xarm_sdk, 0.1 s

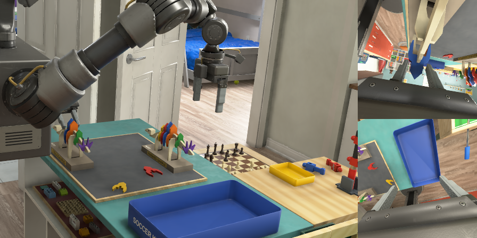R 566 -264 1164, 0 0 -100, 0 -100 0, 110. L 373 355 909, 3 -84 -55, 100 4 -1, 46. Camera -279 -1478 1577, 50 81 -30, 86 -50 9
right.set_servo_cartesian([566.3, -263.8, 1164.5, -180.0, 0.0, 0.0])
right.set_gripper_position(850)
left.set_servo_cartesian([373.0, 355.2, 909.3, -179.5, 57.0, 93.0])
left.set_gripper_position(353)

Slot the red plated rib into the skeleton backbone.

right.set_servo_cartesian([566.2, -263.9, 1164.5, -180.0, 0.0, 0.1])
left.set_servo_cartesian([372.5, 356.2, 913.2, -179.4, 56.9, 93.1])
